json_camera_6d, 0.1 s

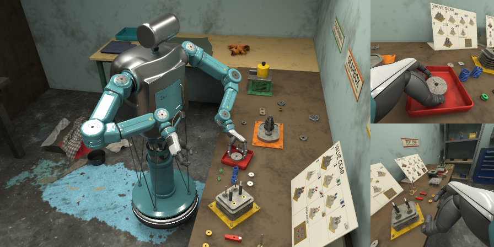R 28 151 1291, 73 62 29, -19 58 -79, 26, tips 16 18 106, 16 75 107, 7 43 74. L 264 166 1594, -16 97 -16, -96 -12 25, 35, tips 16 -12 124, 15 -79 125, 7 -45 63. Base. Camera 1086, -5 -81 -58
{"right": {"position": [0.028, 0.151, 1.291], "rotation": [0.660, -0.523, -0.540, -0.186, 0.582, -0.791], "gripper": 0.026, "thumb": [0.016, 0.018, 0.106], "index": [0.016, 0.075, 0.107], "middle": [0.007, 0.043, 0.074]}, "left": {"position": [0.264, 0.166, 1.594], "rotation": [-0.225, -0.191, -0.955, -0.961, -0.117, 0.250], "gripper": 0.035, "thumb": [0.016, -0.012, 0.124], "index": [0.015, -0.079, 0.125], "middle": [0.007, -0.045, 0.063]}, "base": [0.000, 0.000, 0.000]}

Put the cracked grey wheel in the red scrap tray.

{"right": {"position": [0.028, 0.151, 1.291], "rotation": [0.660, -0.522, -0.540, -0.186, 0.583, -0.791], "gripper": 0.027, "thumb": [0.016, 0.017, 0.107], "index": [0.016, 0.075, 0.107], "middle": [0.007, 0.044, 0.073]}, "left": {"position": [0.264, 0.165, 1.593], "rotation": [-0.231, -0.192, -0.954, -0.959, -0.122, 0.257], "gripper": 0.036, "thumb": [0.016, -0.011, 0.124], "index": [0.015, -0.080, 0.125], "middle": [0.007, -0.045, 0.062]}, "base": [0.000, 0.000, 0.000]}
